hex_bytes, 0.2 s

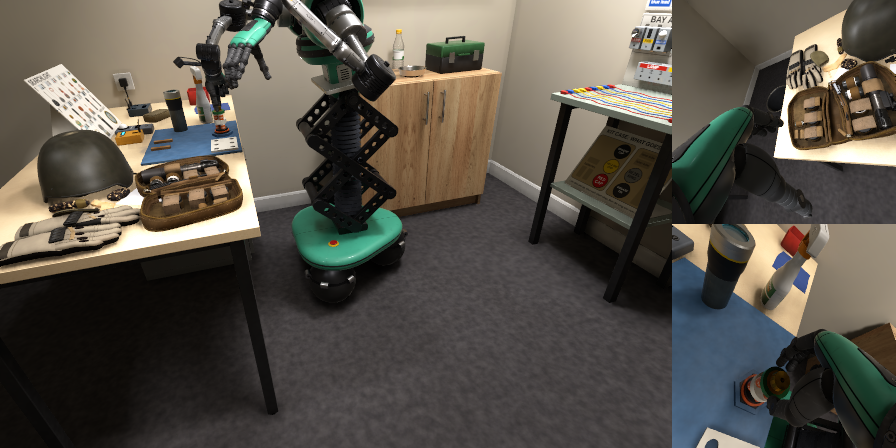R -462 339 1476, 0 100 -1, -23 1 97, 41, tips 15 20 124, 24 74 125, 6 76 125, -10 41 61, -22 39 55. L -229 175 1039, 0 100 -1, 69 1 73, 96, tips 15 12 123, 21 -106 124, 4 -106 125, -12 -107 122, -28 -104 102. Base. Camera 1207, -3 51 86, 100 5 0

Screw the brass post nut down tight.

7F88067F88027FB580906800800800800800800800800800801801812800800800800800800800800800000800800800800800800800800800800800800800800800800800800
